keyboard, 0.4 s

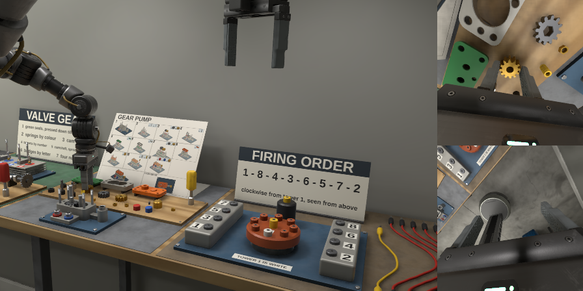R 58 -2 681, 0 100 0, 61 0 -79, 110. L -462 456 1334, 0 100 0, -4 0 -100, 39. Camera 484, 1 22 98, 100 -3 0

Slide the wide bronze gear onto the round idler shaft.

L> d11 r47 s43 e4 x10
